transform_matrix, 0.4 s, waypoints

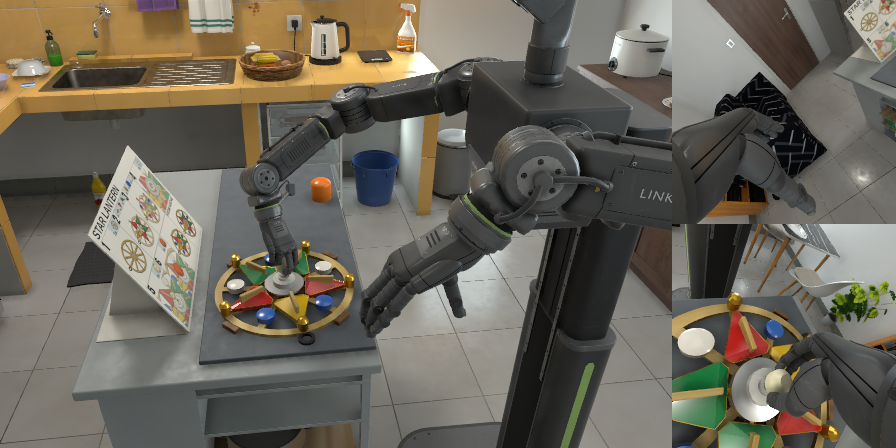R 505 -153 87, 9 -15 -98, -48 86 -18, 24, tips 12 19 104, 19 56 105, 5 56 105, -8 36 47, -18 35 42. L 358 432 426, 0 0 -100, -100 0 0, 81, tips 13 10 103, 18 -89 104, 3 -90 105, -11 -90 102, -24 -88 86. Base. Camera 488 894 830, -8 -85 -52, -99 10 0
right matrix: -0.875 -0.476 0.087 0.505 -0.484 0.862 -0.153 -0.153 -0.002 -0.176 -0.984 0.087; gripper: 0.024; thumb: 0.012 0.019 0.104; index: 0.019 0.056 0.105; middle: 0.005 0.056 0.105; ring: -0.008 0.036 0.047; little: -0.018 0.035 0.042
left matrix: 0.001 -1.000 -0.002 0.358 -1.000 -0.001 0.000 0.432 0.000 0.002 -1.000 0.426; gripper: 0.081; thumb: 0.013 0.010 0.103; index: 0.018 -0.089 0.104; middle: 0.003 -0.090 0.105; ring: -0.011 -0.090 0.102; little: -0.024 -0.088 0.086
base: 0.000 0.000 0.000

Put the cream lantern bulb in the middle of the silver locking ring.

right matrix: -0.875 -0.475 0.087 0.505 -0.483 0.862 -0.154 -0.153 -0.002 -0.177 -0.984 0.084; gripper: 0.009; thumb: 0.014 0.041 0.097; index: 0.018 0.045 0.101; middle: 0.005 0.044 0.100; ring: -0.009 0.035 0.047; little: -0.018 0.034 0.043
left matrix: 0.001 -1.000 -0.002 0.358 -1.000 -0.001 -0.001 0.432 0.001 0.002 -1.000 0.426
